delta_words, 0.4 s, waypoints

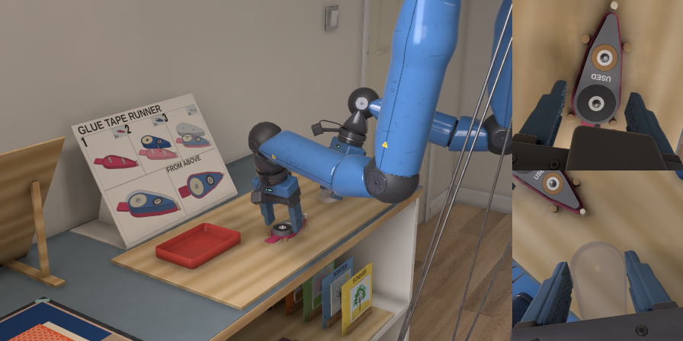R 182 563 1534, -32 94 -9, -29 0 96, 57. L 59 601 1425, 18 95 24, 81 -1 -59, 66. Base. Camera 640, 0 32 95, 100 1 0

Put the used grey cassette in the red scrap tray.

R right 0 tipaway 0 close 10 L down 7 near 1 tipaway 0 B500499500
